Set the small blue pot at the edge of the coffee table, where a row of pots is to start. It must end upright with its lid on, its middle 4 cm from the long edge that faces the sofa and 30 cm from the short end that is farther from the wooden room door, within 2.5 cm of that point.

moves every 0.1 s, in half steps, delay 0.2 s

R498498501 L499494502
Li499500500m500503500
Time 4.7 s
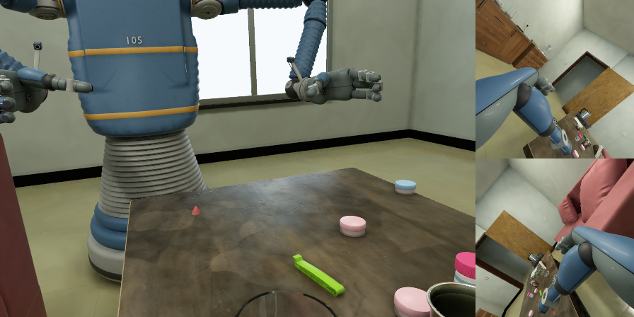C514 R394501430590513458458500409154t526483696i537667699m507668700r478668694e287421456 L577512495483512402403514518154t526517696i537333699m507332700r478331694e582423611

R498498501 Li496500500m500531498r500517502
Li493500499m501569477r500566490
Li492500499m503585440r502593454
Li494499499m503561433r504578417
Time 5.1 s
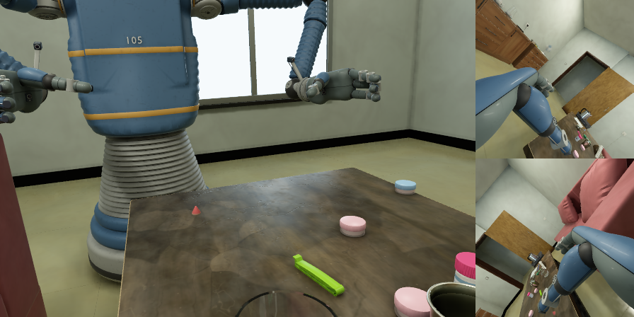C514 R394501430590513458458500409154t526483696i537667699m507668700r478668694e287421456 L577512495483512402403513519140t526517696i533334698m507369695r478358695e582423611

Lm503526453r504535427
Lm501506482
Lm500502490r500500489
Lm500500493
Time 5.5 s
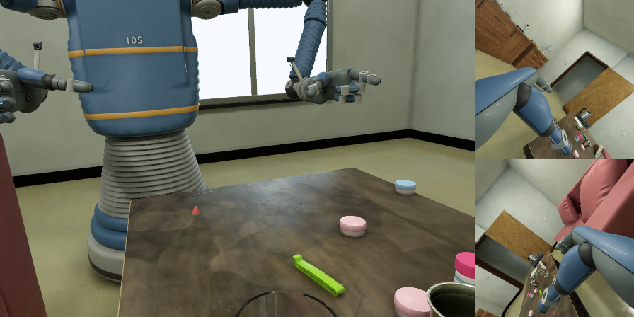C514 R394501430590513458458500409154t526483696i537667699m507668700r478668694e287421456 L577512495483512402403513519111t527518696i527332697m511430627r482435609e582423611

hold
L500496494502500499500t500494502i499515503
L506500473506500500500t500488502i499520503
L515504442517498499500i500517501
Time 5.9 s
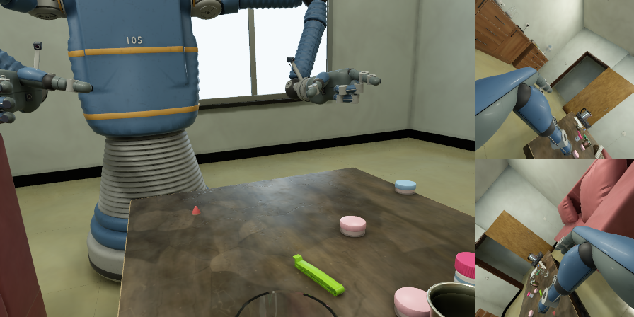C514 R394501430590513458458500409154t526483696i537667699m507668700r478668694e287421456 L577512495483512402403513519108t527517697i527336698m511430620r481435607e582423611

L523510409530498498500t500488500i500510500
L527514387540496497500t500490500i500510500
L528516379547496495500t500490500i500512500
L527518381553494497500t500489500i500510500
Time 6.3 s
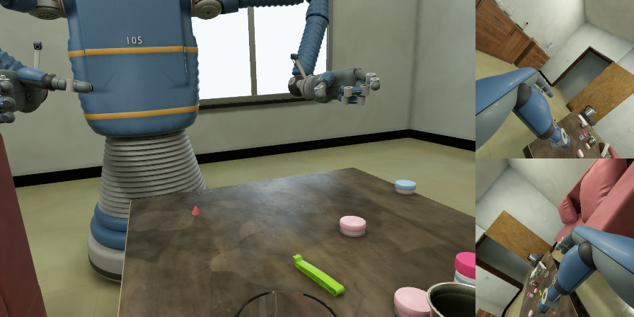C514 R394501430590513458457500410154t526483696i537667699m507668700r478668694e287421456 L580515483484523404403512519081t527500698i526357700m511430620r481436607e583418602

L525518387554494495500t500490500i500508500
L524518390556494496500t500490500
L521522394556494494500t500490500
L519524393556494494500t500497500i501505500m500500499r500500499e428406322
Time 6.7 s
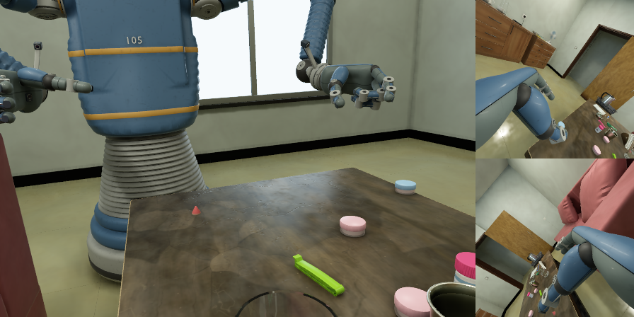C514 R394501430590513458457500410154t526483696i537667699m507668700r478668694e287421456 L585521465486548414402507520063t527488698i526369700m511430620r481436607e580404582

L517530392556494494500t500501500i500501500r501500500e420424326
L517538392556494496500t500499500i500502500r501500500e417448336
L514546389554494495500t500486499i501512499m500500497r500500497e413474336
L510558388552494495500t500496500i500499500m500500501r499500500e405500330
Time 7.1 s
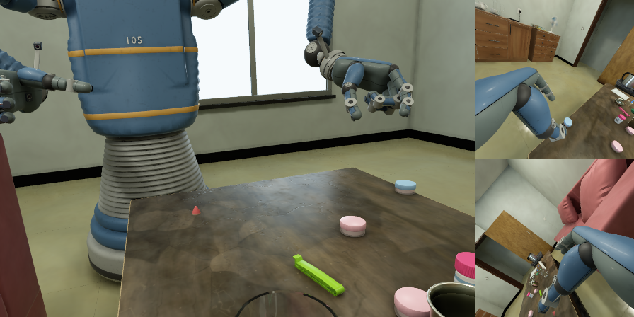C514 R394501430590513458457500410154t526483696i537667699m507668700r478668694e287421456 L589528450489571431402503520058t527484698i527371700m511430619r482436606e570391558

L503572390543494494500m500500501
L498578401535496496500i499492500r500500502
L491572424
L491552452
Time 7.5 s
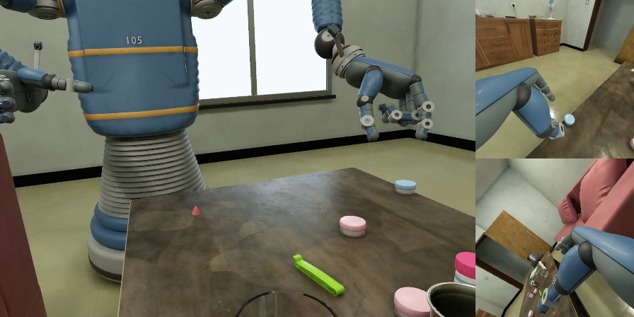C514 R394501430590513458457500410154t526483696i537667699m507668700r478668694e287421456 L591540434490586451402499518054t527480698i527371700m511430619r481436606e556393533

L494530477
hold
L501500498
hold
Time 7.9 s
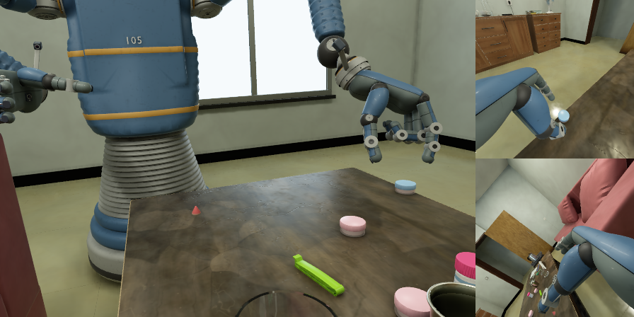C514 R394501430590513458457500410154t526483696i537667699m507668700r478668694e287421457 L590548427491589455402499517054t527480698i526370700m511430619r482435607e550398524

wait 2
L499496502
hold
L499494504
L501492504
hold
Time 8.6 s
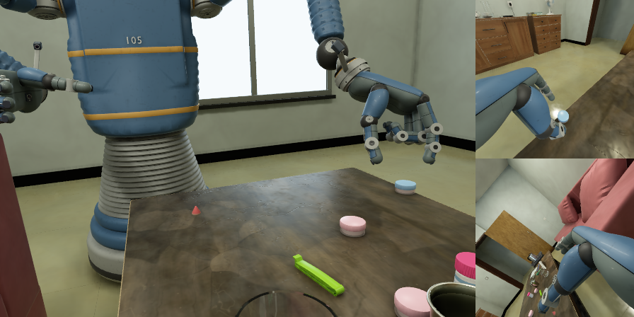C514 R394501430590513458458500409154t526483696i537667699m507668700r478668694e287421456 L590548427492589454401500517054t527480698i526370700m511430619r482435607e549398523

hold
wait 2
L497506495t500490500i500505500
L495520488
L494538479i500505500
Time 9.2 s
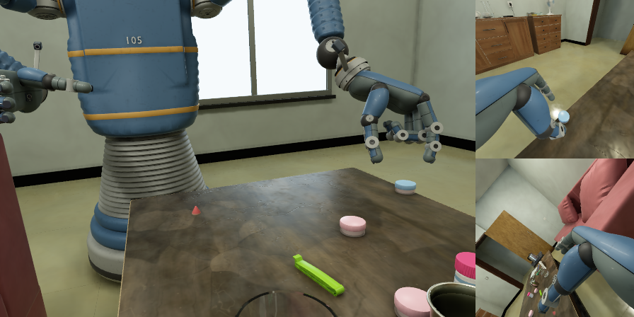C514 R394501430590513458458500409154t526483696i537667699m507668700r478668694e287421456 L590547428492589454401500517054t527480698i526370700m511430619r482435607e550398524

L493550473501500498500t500496500i500505500
L494552471t500497500i500505500
L493548473t500496500i500505500
L494536479t500494500i500505500
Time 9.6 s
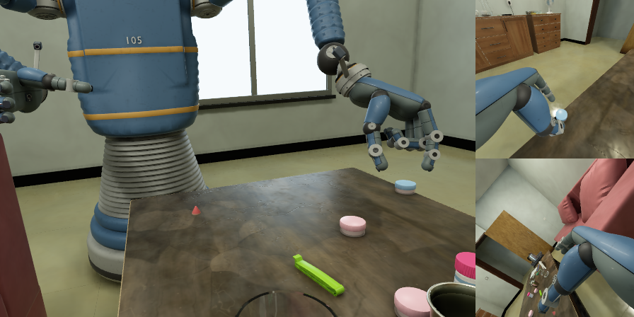C514 R394501430590513458457500410154t526483696i537667699m507668700r478668694e287421456 L590554424492589455401499517041t527470698i527377700m511430619r482435607e547405519

L494524486t500493500i500505500
Lt500493500i500505500
Lt499493500i500505500
L499498502t499494500i500505500
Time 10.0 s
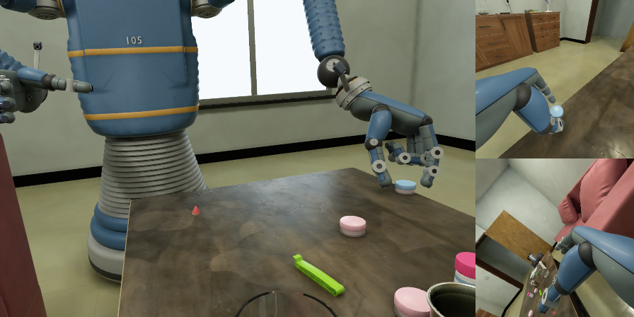C514 R394501430590513458458500409154t526483696i537667699m507668700r478668694e287421456 L589560421492589455401500517033t527464699i527382700m511430619r482435607e545411516

Lt499494500i500505500
Lt500495500i500505500
Lt500495500i500505500
L499496502t500499499i500501499
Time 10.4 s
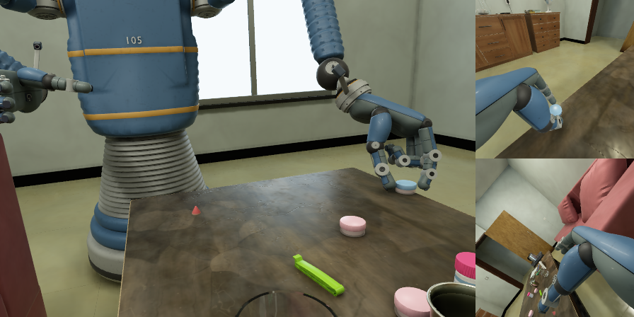C514 R394501430590513458458500409154t526483696i537667699m507668700r478668694e287421456 L589561421492589455401500517022t526456699i527387700m511430619r482435607e545412516

L499494502t501496498i501505499m500500499r500500499
L499484502t501492497i501509498m500501495r500500495
L498472501t501489497i501511498
L494452498m500501495r500500495
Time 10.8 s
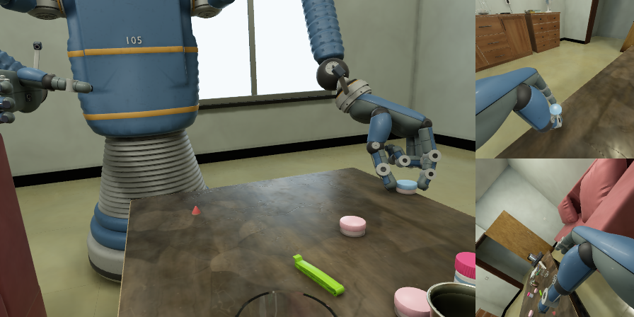C514 R394501430590513458457500409154t526483696i537667699m507668700r478668694e287421457 L589561421492589455401500517019t526454698i528389700m511430619r482435606e545412516

L488440497t501490498m500500495r500500495
L481442492m500500495
L478452491m500500495r500499496
L483470493m500500495r500499496
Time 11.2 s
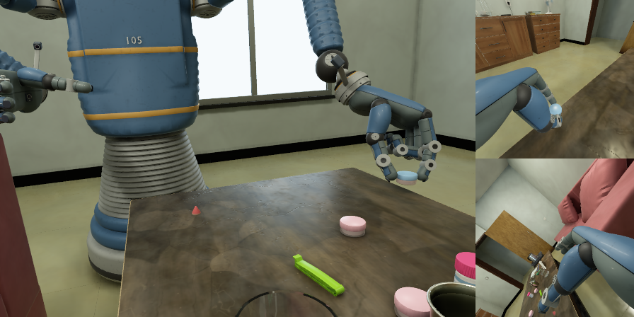C514 R394501430590513458458500409154t526483696i537667699m507668700r478668694e287421456 L587553420492589454401500517017t526453697i527390700m511431611r482435598e544405517

hold
Lm500500495r500499496
hold
Lm500499497r500498497
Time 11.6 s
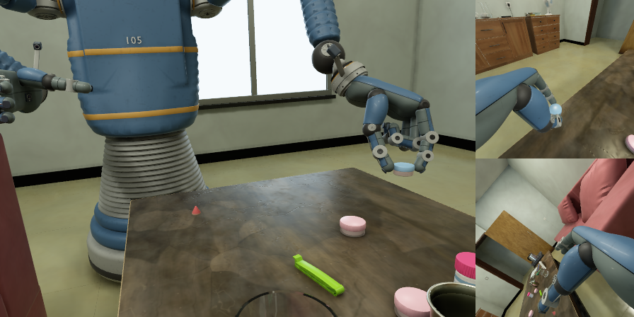C514 R394501430590513458458500409154t526483696i537667699m507668700r478668694e287421456 L585550419493589455401500517017t526453697i527390700m511431606r482434594e542402516

Lm500498498
Lr499498498
hold
L498496501
hold
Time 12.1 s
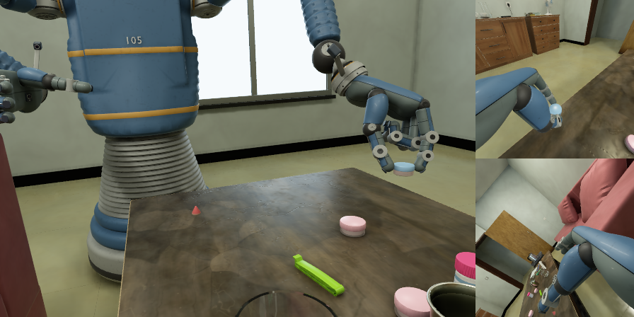C514 R394501430590513458458500409154t526483696i537667699m507668700r478668694e287421456 L585550419492589455401500517018t526453697i527390700m511429601r481431590e542402516

hold
L479486492
L459476484
L425470465500502500500
L400472456500504500500
L380482448500506500500
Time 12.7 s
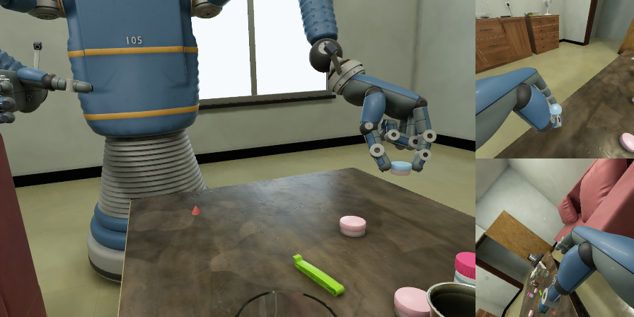C514 R394501430590513458457500409154t526483696i537667699m507668700r478668694e287421457 L581547416492589454401500517018t526453697i527390700m511429601r481431590e540399514

L373490443501506498500
L370494440501506498500
L368496440502508501500
L368496440502508501500
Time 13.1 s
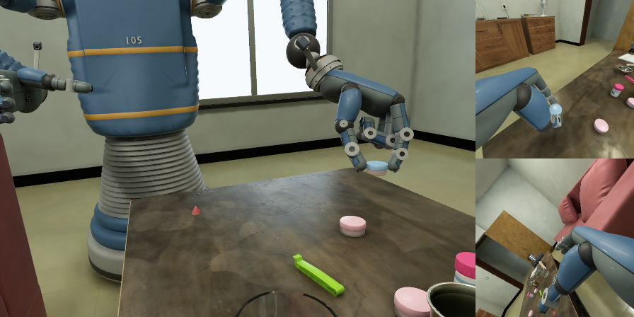C514 R394501430590513458457500409154t526483696i537667699m507668700r478668694e287421456 L562546407491589455402501520018t526453697i527390700m511429601r481431590e528397506

L370496440500508500500
L370498440500510500500
L370498440499510502500e423524463
L370498440499510502500e425528465
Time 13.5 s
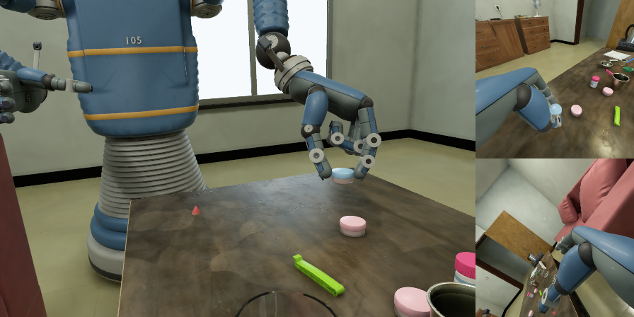C514 R394501430590513458457500410154t526483696i537667699m507668700r478668694e287421456 L541545398490589456403501524018t526453697i527390700m511429601r481431590e514398499

L372496441498510501500e424530467
L372496441498510499500e421530470
L370496440498510499500e421536470
L370496440500508500500e423540473
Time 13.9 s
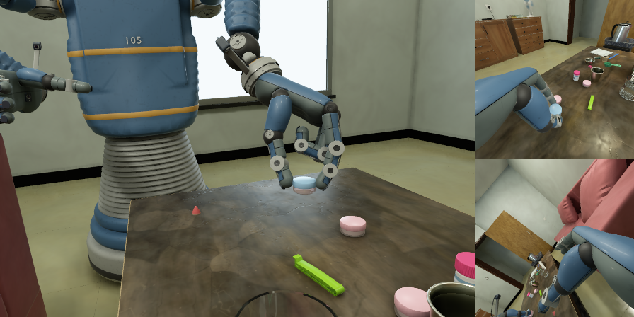C514 R394501430590513458457500410154t526483696i537667699m507668700r478668694e287421456 L524546389487589456404500528018t526453697i527390700m511429601r481431590e505399495

L370496440499508502500
L372496441499508502500
L371496443498508501500
L371498443498508501500
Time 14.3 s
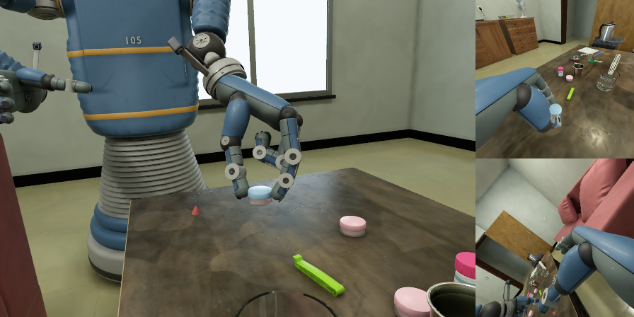C514 R394501430590513458457500410154t526483696i537667699m507668700r478668694e287421456 L501546378485589457406500533018t526453697i527390700m511429601r481431590e490404490

L370498440
L372506441498506499500
L375516442
L388536450498504501500
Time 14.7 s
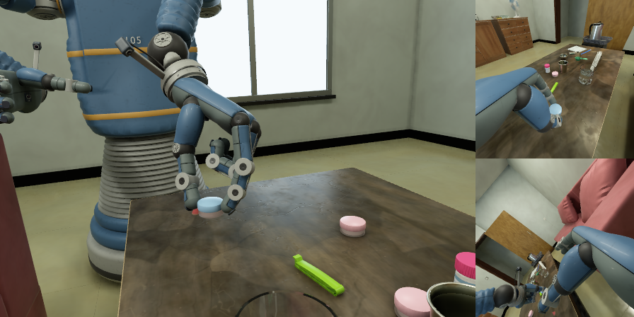C514 R394501430590513458457500410154t526483696i537667699m507668700r478668694e287421456 L480546368484589458407500536018t526453697i527390700m511429601r481431590e479412488

L406556459
L439562474
L466558488
L488544497
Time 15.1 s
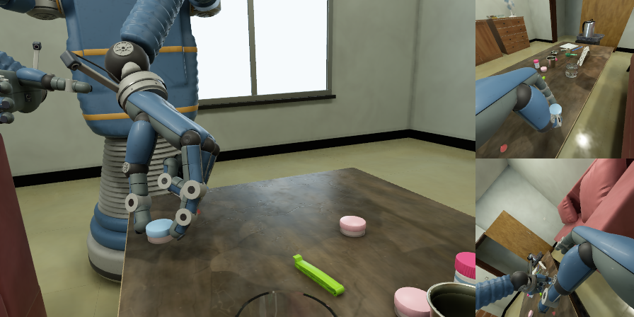C514 R394501430590513458457500410154t526483696i537667699m507668700r478668694e287421456 L464554361483590459407500537018t526453697i527390700m511429601r481431590e470429487

L499532502
L503518503
Lt500491498m500499500
hold
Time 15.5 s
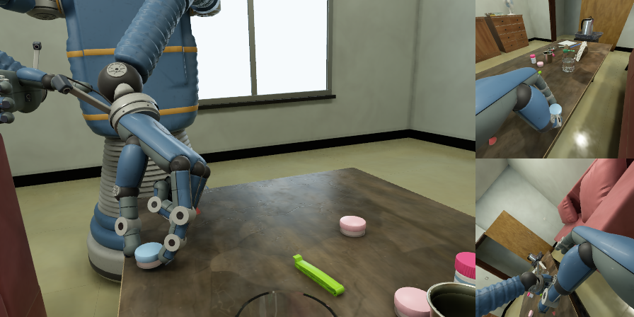C514 R394501430590513458457500409154t526483696i537667699m507668700r478668694e287421456 L462560360483589458407500538018t526453697i527390700m511429601r481431590e468437488

hold
L501496504
hold
Lt501493499i501508499
Lt500498500i500503500
L501498504t500501500i500499500
Lt500502500i500498500
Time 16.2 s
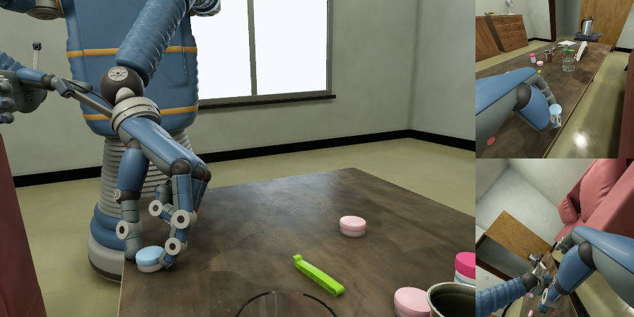C514 R394501430590513458458500409154t526483696i537667699m507668700r478668694e287421456 L462561360483589457407500538020t526454698i527390700m511428601r481431590e468437488

Lt500503500i499497500
Lt500504500i499496500
L501494504t500517500i499488500m500502508r501503507
L503484509t501529500i500481500m500501509r501502508
L506470516t501539498i500476500m500500509r500502508
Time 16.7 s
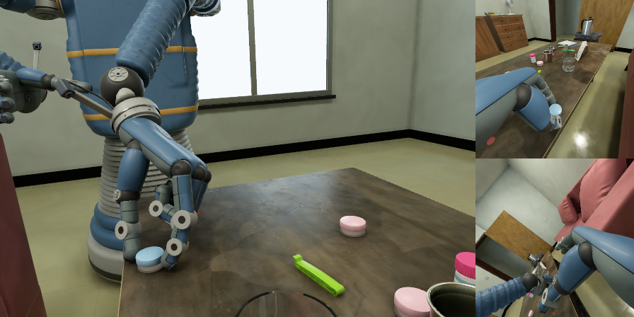C514 R394501430590513458458500409154t526483696i537667699m507668700r478668694e287421456 L462561360483589457407500538026t526458698i527385700m511428602r481431590e468437488

L512446529t501526499i500479500m500500509r500501509e525440495
L517422541t500510500i500490500m500501508r500502508
L521404554t500499501m500501506r500501506e546384499
L525394564t500497501m500500503
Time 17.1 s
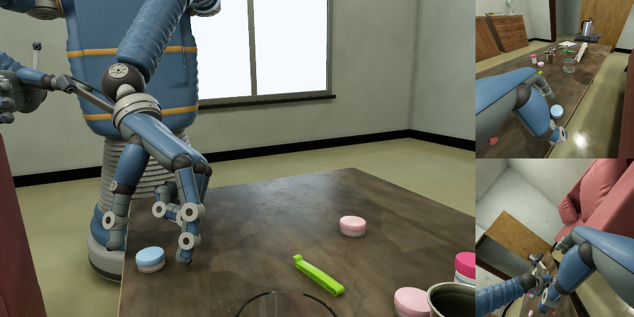C514 R394501430590513458458500409154t526483696i537667699m507668700r478668694e287421456 L463557362483588457407500537077t527496697i526358700m511430615r481435602e470427487

L527394571t500498500r500500501
L528400569
L524420559
L518442545
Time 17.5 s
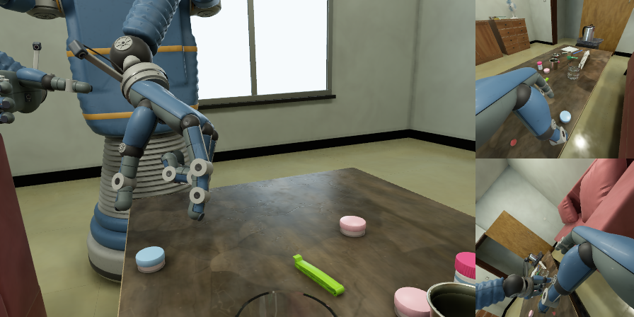C514 R394501430590513458458500409154t526483696i537667699m507668700r478668694e287421456 L466543370483588456407501537074t527494698i526358700m511430619r481435606e475410488

L510466528
L506482514
hold
hold
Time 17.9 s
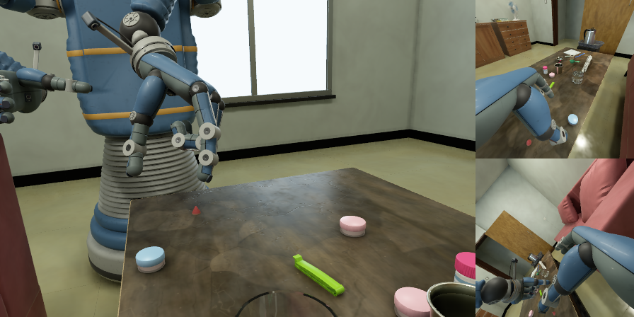C514 R394501430590513458458500409154t526483696i537667699m507668700r478668694e287421456 L469533378483588456407500538074t527493698i526358700m511430619r481435606e480395491

hold
hold
hold
L503496503
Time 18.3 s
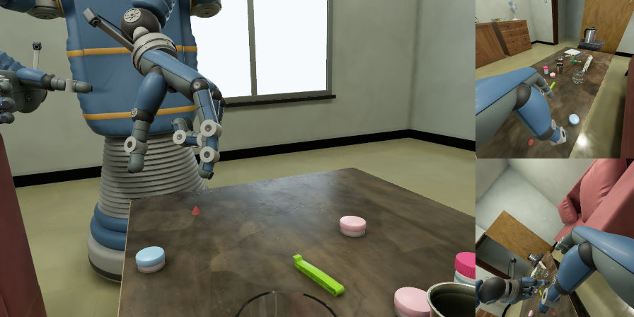C514 R394501430590513458458500409154t526483696i537667699m507668700r478668694e287421456 L469532378483589457407500538074t527493698i526358700m511430619r481435606e480395491

hold
L503496505
hold
hold
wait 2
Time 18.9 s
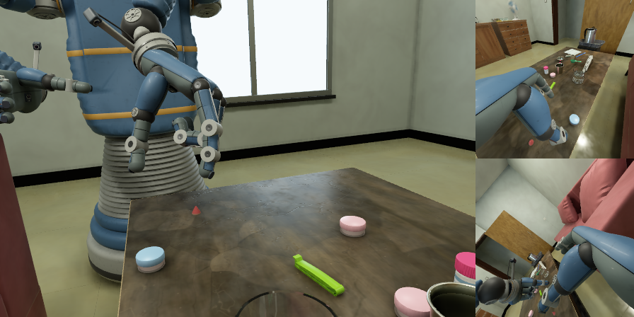C514 R394501430590513458458500409154t526483696i537667699m507668700r478668694e287421456 L470532378483589457407500538074t527493698i526358700m511430619r481435606e480395491

hold
hold
hold
hold
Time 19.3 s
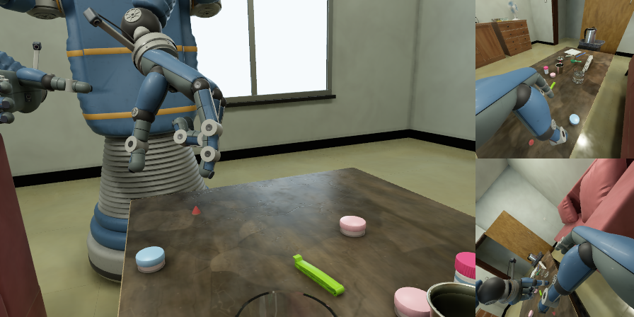C514 R394501430590513458458500409154t526483696i537667699m507668700r478668694e287421456 L470532378483589457407500538074t527493698i526358700m511430619r481435606e480395491

hold
hold
hold
hold
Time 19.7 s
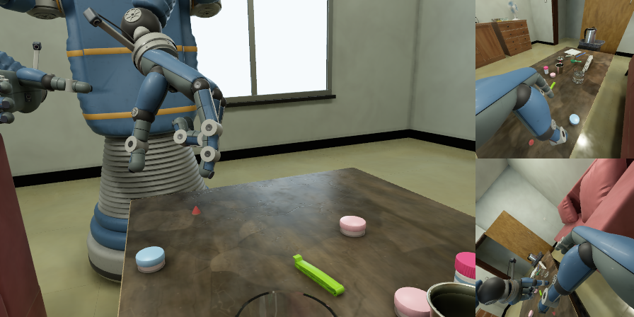C514 R394501430590513458458500409154t526483696i537667699m507668700r478668694e287421456 L470532378483589457407500538074t527493698i526358700m511430619r481435606e480395491

done
